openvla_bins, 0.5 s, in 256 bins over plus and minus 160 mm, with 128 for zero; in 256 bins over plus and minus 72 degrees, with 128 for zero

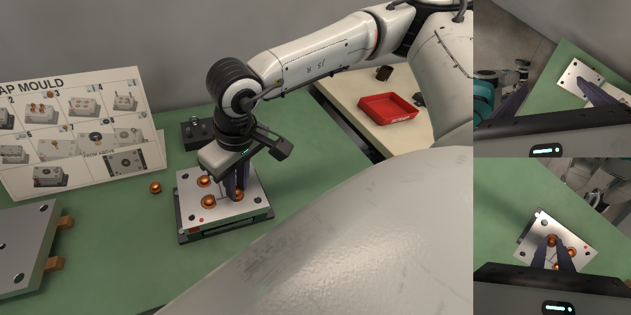R -1 73 469, 1 64 77, -72 54 -43, 23. L -442 174 187, 0 63 77, -83 -44 36, 128. Base. Head -34 50. Camera 526, 0 -64 -77

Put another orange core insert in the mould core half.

128 135 137 128 128 128 0 128 128 128 128 128 128 255 128 128 128 128 128
